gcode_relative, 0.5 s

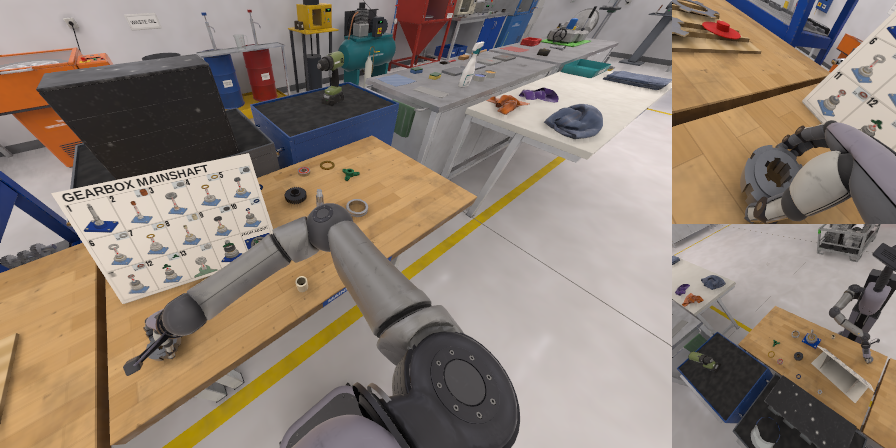R 453 194 28, -13 39 -91, 95 32 0, 54, tips 12 4 106, 20 71 106, 5 72 105, -8 35 48. Base. Head -35 48. Camera 117 -46 583, 55 -38 -74, -58 -82 0

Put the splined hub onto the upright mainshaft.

G91 G1 X12.9 Y-61.3 Z75.5 A0.1 B0.2 C-3.2 S39.2
